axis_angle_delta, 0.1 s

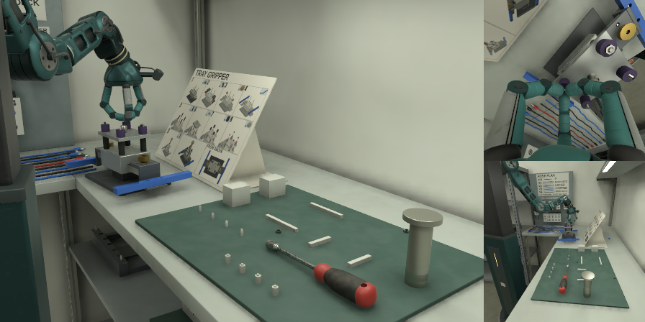R 502 -275 149, 0 0 -100, -57 82 0, 5, tips 0 -11 136, 10 6 137, -9 5 136. Base. Camera -734 -200 361, 92 -29 -26, -30 -95 0

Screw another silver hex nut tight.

position: 0.0 0.1 -0.1; rotation: 0.01 0.02 -1.00 28.5; gripper: 0.0; thumb: 0.0 0.3 -0.2; index: -0.3 -0.2 -0.2; middle: 0.3 -0.2 -0.2
base: 0.0 0.0 0.0
